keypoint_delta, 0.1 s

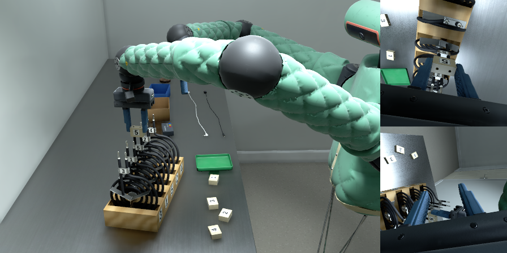R -26 436 1267, 8 50 -86, 4 -87 -50, 52. L -172 546 1192, 1 100 1, -98 1 21, 40. Camera 795, -1 42 91, 100 2 0

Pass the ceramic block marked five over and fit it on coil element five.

R500500500 L500503500465501507536500493
